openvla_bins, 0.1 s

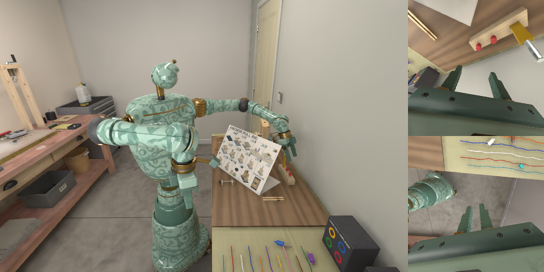R -48 197 571, 5 91 41, 28 39 -88, 17. L 506 119 1087, 34 94 9, 72 -32 62, 62. Base. Camera 765, -5 -91 -41

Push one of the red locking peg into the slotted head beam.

128 128 128 128 128 128 39 128 143 134 128 129 128 143 128 128 128
